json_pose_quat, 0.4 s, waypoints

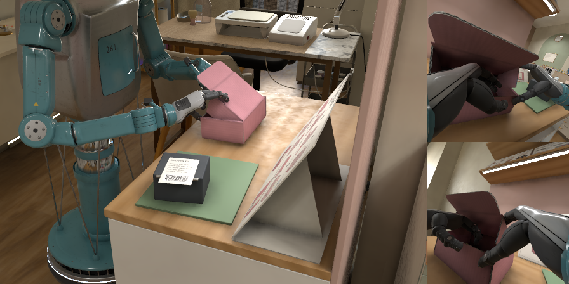R 495 -58 920, 38 79 -48, 66 12 74, 92, tips 16 -8 124, 21 100 126, 4 98 126. L 464 -5 899, 5 -91 -41, -97 5 -24, 33, tips 14 -26 124, 21 -75 126, 4 -74 125. Base. Camera 979 -1252 1486, -33 82 -47, 93 38 1
{"right": {"position": [0.495, -0.058, 0.920], "rotation": [0.032, -0.421, -0.749, -0.511], "gripper": 0.092, "thumb": [0.016, -0.008, 0.124], "index": [0.021, 0.100, 0.126], "middle": [0.004, 0.098, 0.126]}, "left": {"position": [0.464, -0.005, 0.899], "rotation": [0.320, 0.529, -0.652, 0.440], "gripper": 0.033, "thumb": [0.014, -0.026, 0.124], "index": [0.021, -0.075, 0.126], "middle": [0.004, -0.074, 0.125]}, "base": [0.000, 0.000, 0.000]}

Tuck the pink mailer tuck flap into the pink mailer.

{"right": {"position": [0.495, -0.057, 0.917], "rotation": [0.032, -0.419, -0.753, -0.506], "gripper": 0.090, "thumb": [0.015, -0.007, 0.124], "middle": [0.005, 0.096, 0.126]}, "left": {"position": [0.396, -0.001, 0.925], "rotation": [0.244, 0.514, -0.785, 0.244], "gripper": 0.039, "thumb": [0.015, -0.020, 0.125]}}
